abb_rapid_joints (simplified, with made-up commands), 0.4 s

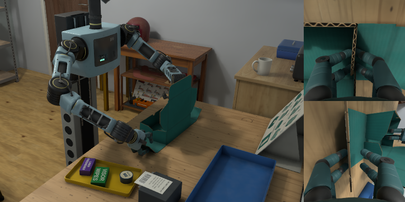R joints 59 56 -80 68 133 -65 -96, 516 -252 36, 5 75 -66, 5 65 75, 26, tips 19 -22 131, 19 21 132, -19 21 131, -19 -21 131. L joints 53 17 -62 77 52 -94 -44, 508 75 15, 1 0 -100, 6 100 0, 0, tips 18 3 129, 19 -11 125, -19 -6 123, -19 8 123. Torso joints 638. Base. Camera 1129 -1275 798, -45 79 -42, 86 51 3
T_ROB_R: MoveAbsJ [59.4,56.2,-80.1,67.8,133.3,-64.8,-96.2], v10, fine, tool0;
T_ROB_R: g_MoveTo 26.5;
T_ROB_R: Set_thumb [18.6,-21.5,131.4];
T_ROB_R: Set_index [18.6,21.1,131.6];
T_ROB_R: Set_middle [-18.6,21.2,131.0];
T_ROB_R: Set_ring [-18.6,-21.3,131.3];
T_ROB_L: MoveAbsJ [53.0,17.2,-62.3,77.3,52.2,-94.5,-44.0], v10, fine, tool0;
T_ROB_L: g_MoveTo 0.0;
T_ROB_L: Set_thumb [18.4,3.5,129.2];
T_ROB_L: Set_index [18.6,-10.5,125.3];
T_ROB_L: Set_middle [-18.6,-5.8,123.4];
T_ROB_L: Set_ring [-18.6,7.8,123.3];
Set_torso [638.2];
Set_base [0.0,0.0,0.0];

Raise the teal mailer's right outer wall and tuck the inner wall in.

T_ROB_R: MoveAbsJ [66.9,57.9,-83.2,78.6,128.2,-61.8,-83.3], v150, fine, tool0;
T_ROB_R: g_MoveTo 26.3;
T_ROB_R: Set_thumb [18.6,-21.4,131.7];
T_ROB_R: Set_index [18.6,21.2,131.6];
T_ROB_R: Set_middle [-18.6,21.2,131.4];
T_ROB_R: Set_ring [-18.6,-21.0,131.3];
T_ROB_L: MoveAbsJ [52.6,16.8,-62.6,75.5,52.0,-93.1,-44.7], v20, fine, tool0;
T_ROB_L: Set_thumb [18.3,-4.9,125.8];
T_ROB_L: Set_index [18.6,-0.7,120.9];
T_ROB_L: Set_middle [-18.6,3.4,119.4];
T_ROB_L: Set_ring [-18.6,-2.6,119.1];
Set_base [0.0,-0.2,0.0];
